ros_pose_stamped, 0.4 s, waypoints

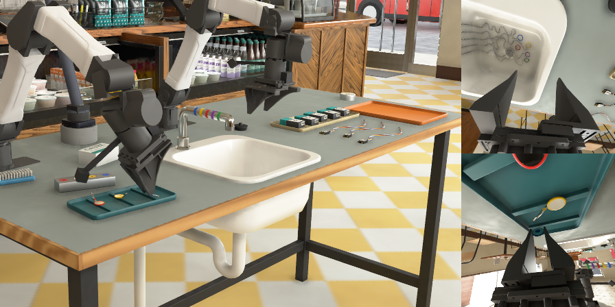R 496 -242 859, 18 53 -83, -96 29 -2, 21. L 398 296 938, -3 -4 -100, 1 100 -4, 75. Camera 1451 -1220 1316, -58 77 -27, 79 61 3
right_pose: {position: {x: 0.4964, y: -0.2424, z: 0.8592}, orientation: {x: -0.571, y: 0.767, z: 0.167, w: 0.242}}
right_gripper: {position: 0.0215}
left_pose: {position: {x: 0.3979, y: 0.2956, z: 0.9382}, orientation: {x: -0.004, y: -1.000, z: 0.019, w: 0.016}}
left_gripper: {position: 0.0750}

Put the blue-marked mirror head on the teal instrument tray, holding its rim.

right_pose: {position: {x: 0.4954, y: -0.2462, z: 0.8545}, orientation: {x: -0.572, y: 0.765, z: 0.167, w: 0.245}}
right_gripper: {position: 0.0206}
left_pose: {position: {x: 0.3979, y: 0.2955, z: 0.9382}, orientation: {x: -0.004, y: -1.000, z: 0.019, w: 0.016}}
